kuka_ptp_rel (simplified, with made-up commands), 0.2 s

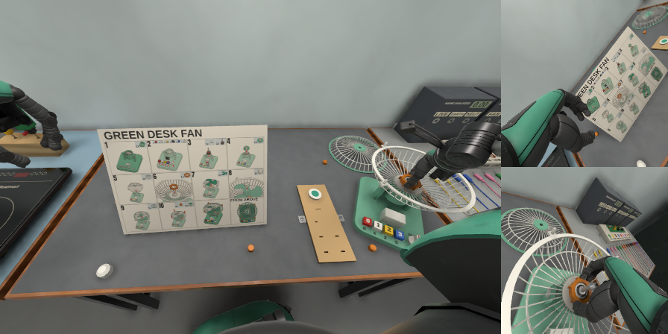R joints 49 123 -71 125 54 -55 97, 291 -582 141, 0 -1 -100, 38 -93 1, 43, tips 15 21 124, 24 76 125, 6 81 125, -10 42 56, -22 41 51. L joints 104 79 -73 125 98 -74 13, 416 221 340, 0 0 -100, -82 57 0, 26, tips 15 -27 124, 24 -67 125, 6 -67 125, -10 -40 66, -21 -39 59. Torso joints 275. Base. Camera 120 -25 530, 65 -23 -72, -30 -95 3

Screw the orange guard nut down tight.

R: PTP_REL {A1 -0.36, A2 -5.84, A3 3.78, A4 -2.69, A5 3.17, A6 -14.27, A7 11.96}
R: GRIP(28.1)
R: SET_thumb({thumb_x -0.2, thumb_y -6.5, thumb_z 2.3})
R: SET_index({index_x 0.1, index_y 2.6, index_z 0.4})
R: SET_middle({middle_x 0.0, middle_y 4.3, middle_z 1.5})
L: PTP_REL {A1 0.00, A2 0.08, A3 0.01, A4 0.04, A5 0.03, A6 0.01, A7 -0.03}
L: GRIP(25.4)
